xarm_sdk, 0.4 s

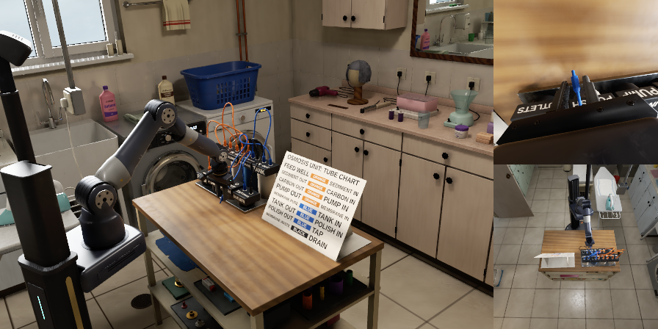R 620 -119 54, 16 11 -98, 15 98 14, 28. Base. Camera -859 -1200 935, 78 50 -37, 51 -86 -6
arm.set_servo_cartesian([620.3, -118.7, 54.1, 172.1, 7.8, 170.0])
arm.set_gripper_position(219)
base.move(0.0, 0.0, 0.0)

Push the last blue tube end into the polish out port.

arm.set_servo_cartesian([621.9, -118.8, 51.0, 172.1, 7.9, 170.0])
arm.set_gripper_position(3)
